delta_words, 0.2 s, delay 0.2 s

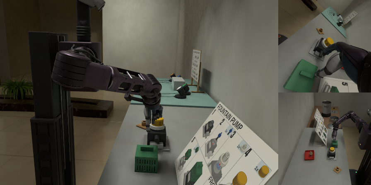R 51 318 812, 1 100 0, 22 -1 97, 68, tips 12 -1 104, 20 80 106, 5 80 106, -8 34 56, -18 33 50. Base. Camera 473, 1 23 97, 100 -3 0

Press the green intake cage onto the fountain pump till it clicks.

R left 9 down 31 near 33 ccw 9t500500500i500500500m500500500r500500500l500500500 B500500500
